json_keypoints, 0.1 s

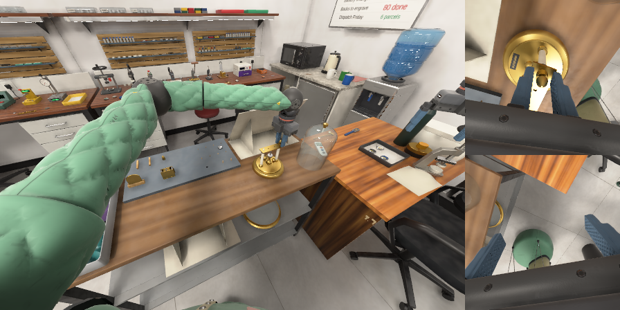R 617 -624 322, 1 0 -100, -40 -91 0, 110. L 760 -188 152, 0 0 -100, -81 -58 0, 24. Base. Head 4 41. Camera 147 -2 602, 75 5 -66, 7 -100 -1
{"right": {"points": [616.8, -623.9, 441.7, 643.8, -564.5, 321.9, 591.2, -683.4, 321.6]}, "left": {"points": [760.2, -188.6, 271.9, 742.4, -201.1, 151.8, 778.3, -175.2, 151.9]}, "base": [0.0, 0.0, 0.000], "head": [0.068, 0.715]}

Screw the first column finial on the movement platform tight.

{"right": {"points": [616.7, -623.8, 441.9, 643.7, -564.3, 322.1, 591.1, -683.3, 321.7]}, "left": {"points": [760.3, -187.8, 271.2, 748.8, -207.0, 151.3, 772.1, -169.4, 151.2]}}
